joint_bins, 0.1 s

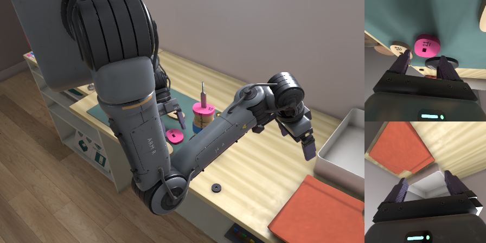R joints -2 6 -15 113 29 -90 -13, 469 -215 287, 34 0 -94, 0 100 0, 94. L joints 34 54 -106 84 -9 8 23, 254 238 48, 5 -57 -82, 100 9 0, 74. Torso joints 748. Base. Camera -22 -716 948, 24 72 -65, 93 -37 -7

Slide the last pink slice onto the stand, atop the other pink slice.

128 128 128 128 128 128 128 255 128 127 128 127 128 129 127 201 128 128 128 128
